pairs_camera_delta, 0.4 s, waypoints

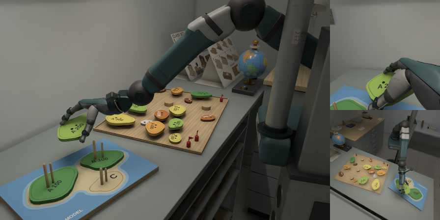R -278 57 863, -59 80 -10, -71 -46 53, 91, tips 15 -8 124, 21 90 126, 4 106 125. Base. Camera 541, 3 -91 -40

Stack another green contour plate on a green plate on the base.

position x=+1 y=-1 z=+1 rotation rx=-0.1 ry=+0.4 rz=+0.3 grip=-15 thumb thumb_x=+0 thumb_y=+9 thumb_z=+2 index index_x=+0 index_y=-1 index_z=+0 middle middle_x=+1 middle_y=-11 middle_z=+1 | base forward=+1 left=+0 turn_left=+5.3
